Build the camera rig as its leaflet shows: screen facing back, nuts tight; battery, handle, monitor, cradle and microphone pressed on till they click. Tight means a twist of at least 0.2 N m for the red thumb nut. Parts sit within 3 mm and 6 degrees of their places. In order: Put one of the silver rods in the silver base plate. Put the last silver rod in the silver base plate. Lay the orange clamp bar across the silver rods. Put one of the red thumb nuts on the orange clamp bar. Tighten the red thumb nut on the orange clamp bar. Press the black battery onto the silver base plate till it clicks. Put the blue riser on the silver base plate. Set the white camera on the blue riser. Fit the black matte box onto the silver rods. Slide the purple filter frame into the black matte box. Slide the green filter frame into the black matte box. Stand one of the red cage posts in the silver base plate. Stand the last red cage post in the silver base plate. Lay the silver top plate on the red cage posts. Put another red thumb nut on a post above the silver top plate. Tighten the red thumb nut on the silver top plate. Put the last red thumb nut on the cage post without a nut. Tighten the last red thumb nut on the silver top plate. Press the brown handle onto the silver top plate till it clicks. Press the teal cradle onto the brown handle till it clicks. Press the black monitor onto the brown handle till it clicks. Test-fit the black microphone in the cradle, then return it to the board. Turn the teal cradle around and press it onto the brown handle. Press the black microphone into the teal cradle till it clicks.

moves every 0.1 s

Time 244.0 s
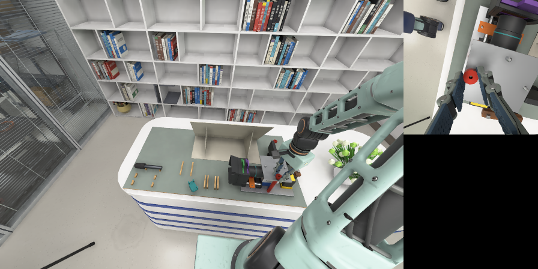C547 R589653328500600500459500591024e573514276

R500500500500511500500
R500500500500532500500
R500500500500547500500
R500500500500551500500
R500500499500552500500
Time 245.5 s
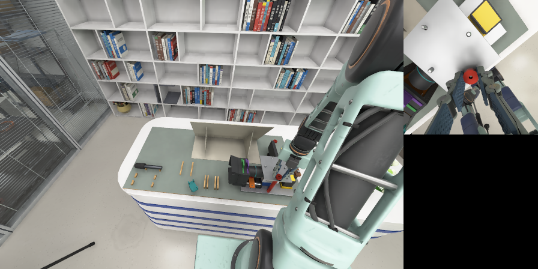C547 R590653328500600500577500437024e558513285

R500500499500551500500
R500500499500551500500
R500500499500552500500
R500500499500552500500
R500500499500553500500
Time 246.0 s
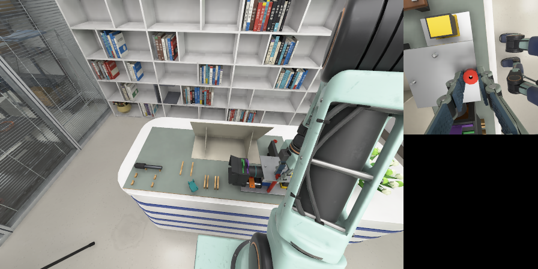C547 R590653328500600500491500400024e552514289

R499500500500552500500
R499500500500552500500
R499500500500551500500
R500500500500551500500
R500500500500550500500
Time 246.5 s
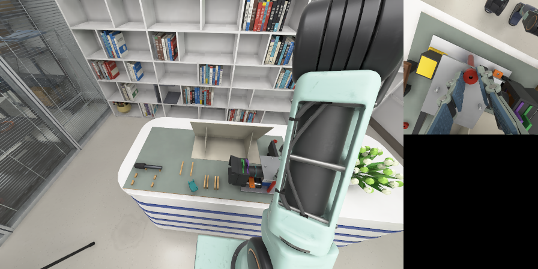C547 R590653328499600500412500452024e545516294

R500500500500551500500
R500500500500552500500
R500500500500552500500
R500500500500540500500
R500500500500519500500
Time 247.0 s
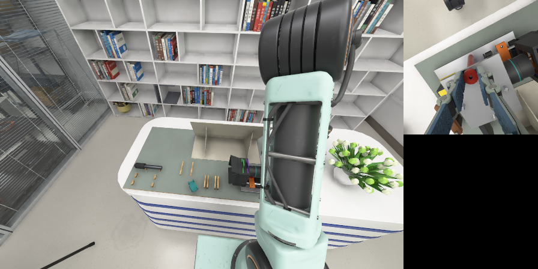C547 R590653328499600501406499534024e537519299

hold
R500500500500500500500
hold
R500500500500500500515
R500500500500500500511
hold
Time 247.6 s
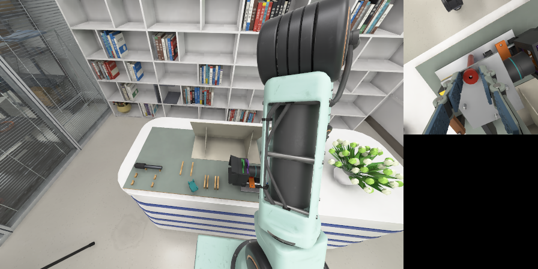C547 R590653328500600501406499535035e537519299

hold
R500500500500488500500
R500500500500468500500
R500500500500454500500
R500500500500448500500
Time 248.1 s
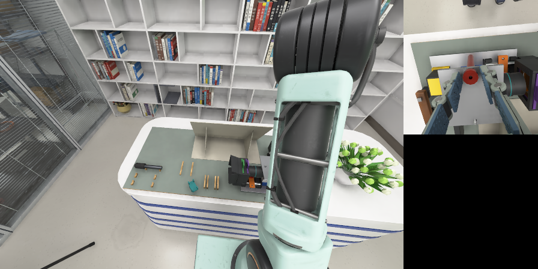C546 R589653328499600500401499484035e540518296

R500499500500449500500
R500499500500449500500
R500500500500449500500
R500500500500448500500
R500500500500449500500
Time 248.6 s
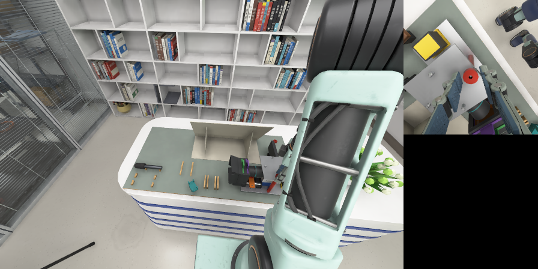C547 R589653328500600500459500409035e548515291

R500500500500450500500
R500500499500448500500
R500500500500448500500
R500500500500449500500
R500500500500448500500
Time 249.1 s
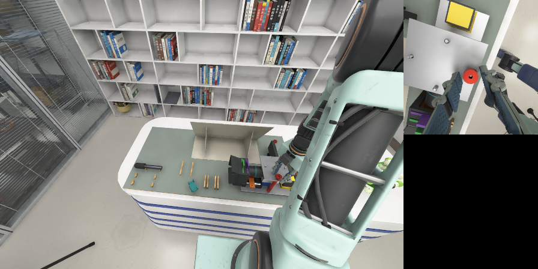C547 R589653328500600500553500415035e555514287

R500500500499449500500
R500500500499449500500
R500500500500448500500
R500500500500449501500
R500500500500449500500
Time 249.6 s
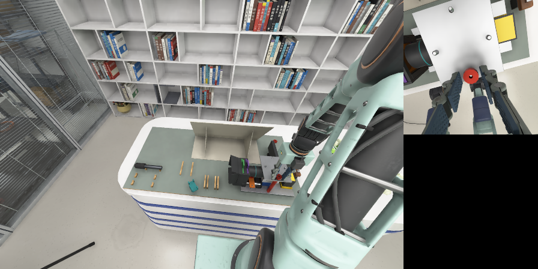C546 R589653328500600500600500497035e560513284

R500500500500450500500
R500500500500449500500
R501500500500448500500
R501500500500449500500
R500500500500449500500
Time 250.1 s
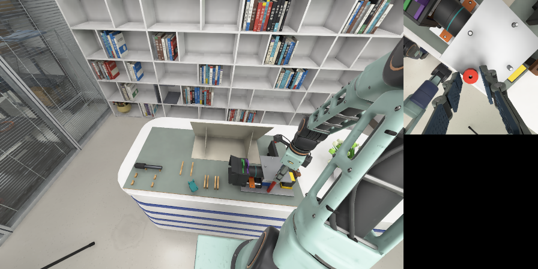C547 R590653328500600500558500581035e566513280

R500500500500449500500
R500500500500449500500
R500500500500448500500
R499500500500449500500
R500500500500461500500
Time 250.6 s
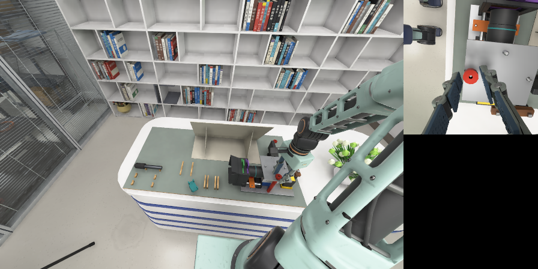C547 R589653328500600500467500594035e572514277

R500500500500480500500
R500500500
hold
R500500500500501500477
hold
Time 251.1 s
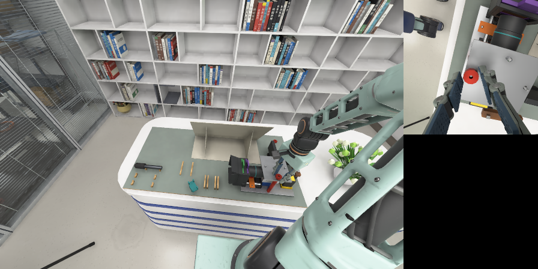C547 R589653327500600500458500591027e573514276

hold
hold
hold
hold
R500500500500512500500
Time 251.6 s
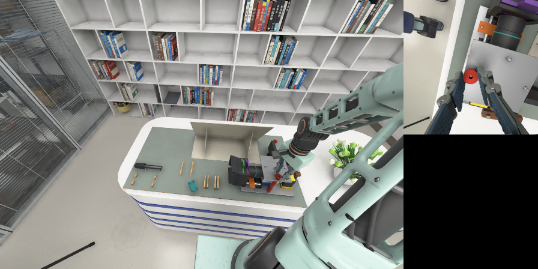C547 R589653328500600500460500592024e573514276

R500500500500532500500
R500500500500547500500
R500500500500552500500
R500500500500552500500
R500500499500551500500
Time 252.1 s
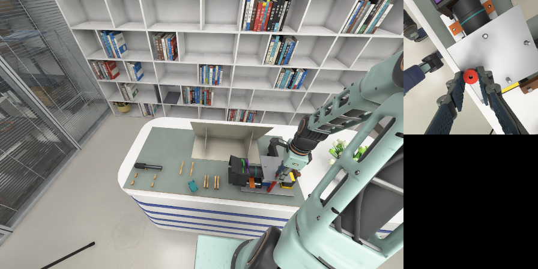C547 R589653328500600500547500588024e568514279

R500500499500551500500
R500500499500551500500
R500500500500552500500
R500500500500553500500
R500500499500551500500
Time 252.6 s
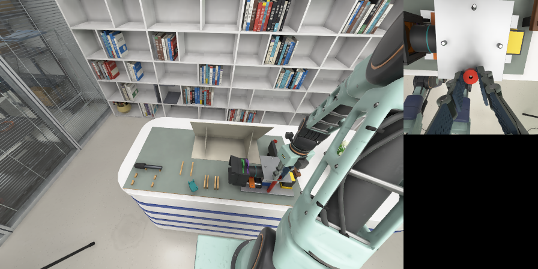C547 R589653328500600500600500510024e562513283

R500500499500551500500
R500500499500551500500
R500500499500552500500
R500500499500551500500
R500500499500552500500
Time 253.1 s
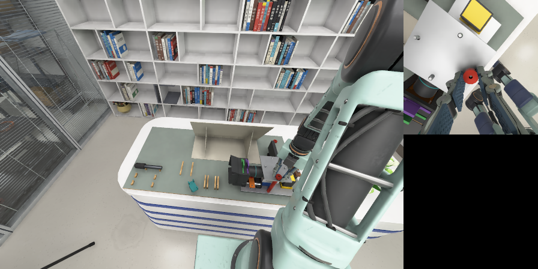C547 R590653328500600500564500424024e557514286

R500500499500552500500
R500500499500552500500
R500500499500552500500
R500500499500551500500e486503510
R500500499500551500500
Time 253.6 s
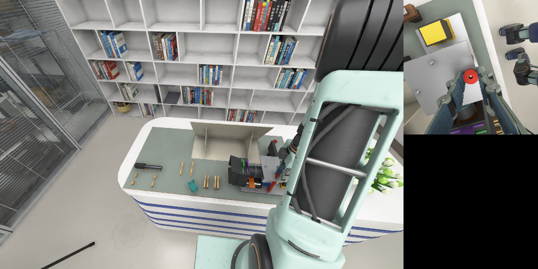C547 R590654328499600500472500404024e550515290

R500500500500552500500
R500500500500552500500
R500500500500551500500
R500500500500552500500
R500500500500551500500
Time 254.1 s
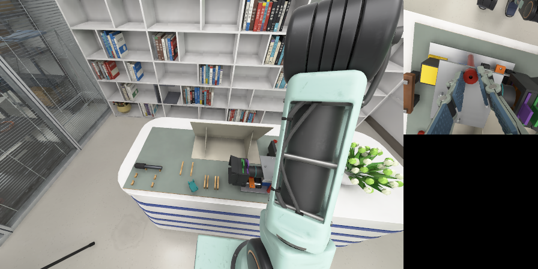C547 R590654328499600501405499470024e543517295

R500500500500552500500
R500500500500552500500
R500500500500540500500
R500500500499519500500
hold
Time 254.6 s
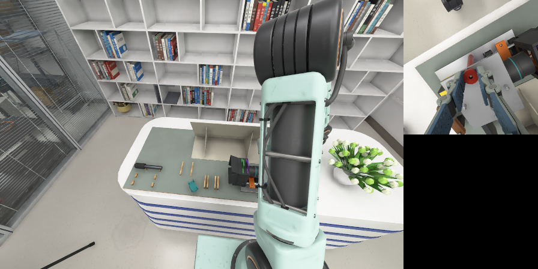C546 R590654328499600500406499535024e536520300

hold
R500500500500499500514
R500500500500500500511
hold
hold
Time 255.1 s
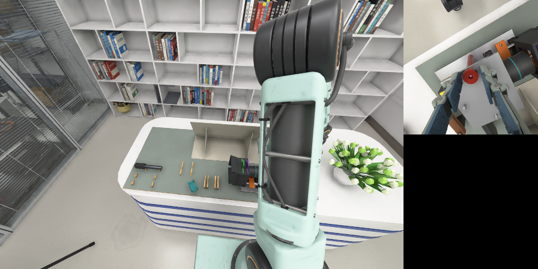C547 R590654328499600500407499536035e536520300

R500500499500496500500
R500500499500478500500
R500500500500459500500
R500500500500449500500
R500500500500447500500
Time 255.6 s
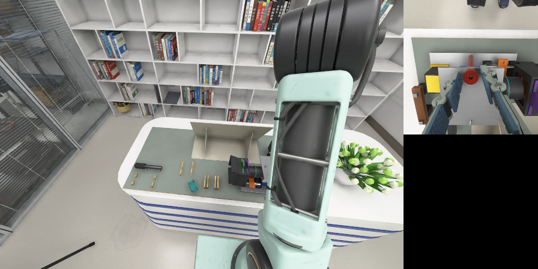C547 R589654328499600500404499474035e541518297

R500500500500449500500
R500500500500450500500
R500500500500448500500
R500500500500449500500
R500500500500449500500
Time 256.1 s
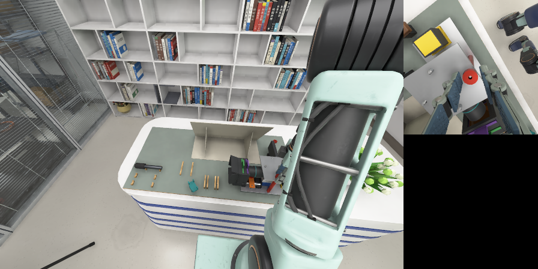C547 R589654328500600500468500405035e548515292

R500499500500449501500
R500500500500448501500
R500500501500449500500
R500500500500448500500
R500500500500449500500
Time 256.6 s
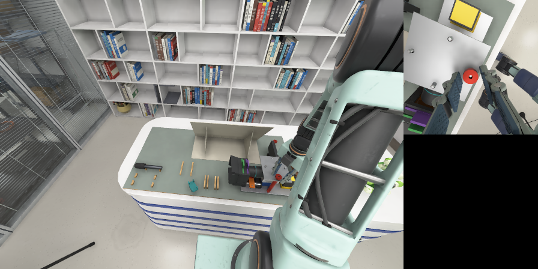C547 R590654328500600500561500420035e555514288

R500500500500449500500
R500500500500448500500
R500500500500448500500
R500500500500449500500
R500500500500448500500
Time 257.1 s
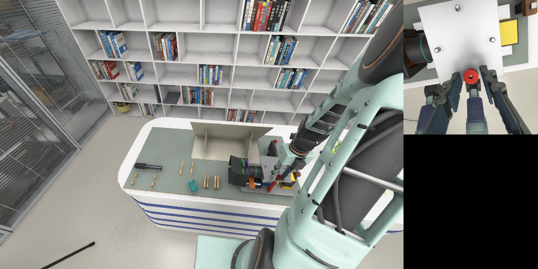C547 R589654328500600500600500506035e561513284

R500500500500449500500
R500500500500448500500
R500500500499450500500
R500500500499449500500
R500500500500449500500
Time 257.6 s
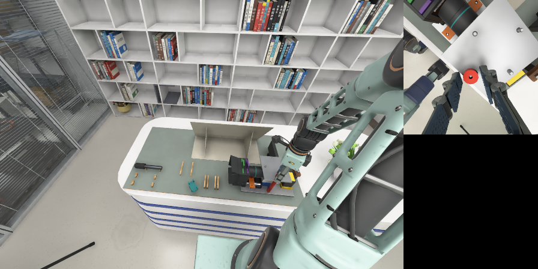C547 R590654328500600499550501587035e567514281

R500500499500449500500
R500500499500449500500
R500500500500448500500
R500500500500453500500
R500500500500470500500
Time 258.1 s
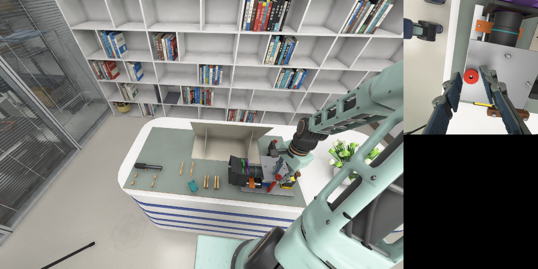C546 R589654327500600500462501592035e572514277

R500500500500489500500
hold
R500500500500501500477
hold
hold
